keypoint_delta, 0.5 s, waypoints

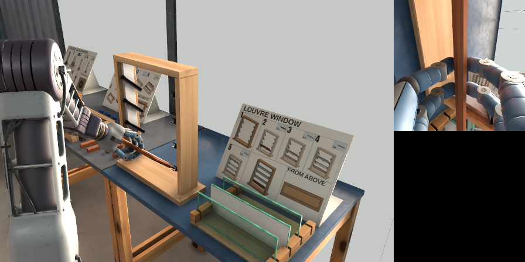R -212 513 986, 54 64 54, 44 -77 46, 7, tips 18 -10 147, 18 13 146, -18 13 146, -18 -10 146. Camera 676, 0 41 91, 100 0 0

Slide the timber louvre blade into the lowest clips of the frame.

R522527521504493504497504498t500531480i500457471m500459472r500539472
